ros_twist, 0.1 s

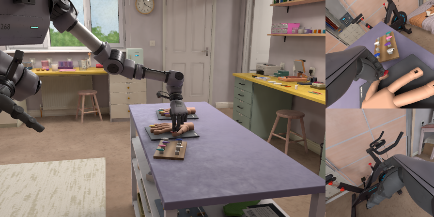R 392 -373 295, 78 -10 -62, -17 -98 -5, 96, tips 15 -12 123, 26 105 124, 5 106 125, -16 106 122, -40 102 103. L 459 505 50, -3 -4 -100, -52 86 -2, 0, tips 15 -44 123, 21 -51 125, 5 -45 123, -11 -40 60, -27 -37 54. Base. Camera 843 -793 489, -31 92 -24, 95 32 0

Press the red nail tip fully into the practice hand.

right_twist: {linear: {x: 0.000, y: 0.000, z: 0.000}, angular: {x: 0.00, y: 0.00, z: 0.00}}
right_gripper: {position: 0.096}
right_thumb: {thumb_x: 0.000, thumb_y: 0.000, thumb_z: 0.000}
right_index: {index_x: 0.000, index_y: 0.000, index_z: 0.000}
right_middle: {middle_x: 0.000, middle_y: 0.000, middle_z: 0.000}
right_ring: {ring_x: 0.000, ring_y: 0.000, ring_z: 0.000}
right_little: {little_x: 0.000, little_y: 0.000, little_z: 0.000}
left_twist: {linear: {x: 0.032, y: -0.001, z: 0.080}, angular: {x: 0.00, y: 0.00, z: 0.00}}
left_gripper: {position: 0.000}
left_thumb: {thumb_x: -0.020, thumb_y: 0.108, thumb_z: 0.089}
left_index: {index_x: 0.010, index_y: -0.090, index_z: 0.050}
left_middle: {middle_x: 0.000, middle_y: -0.079, middle_z: 0.050}
left_ring: {ring_x: 0.000, ring_y: -0.010, ring_z: 0.016}
left_little: {little_x: 0.000, little_y: 0.000, little_z: 0.000}
cmd_vel: {linear: {x: 0.000, y: 0.000}, angular: {z: 0.00}}
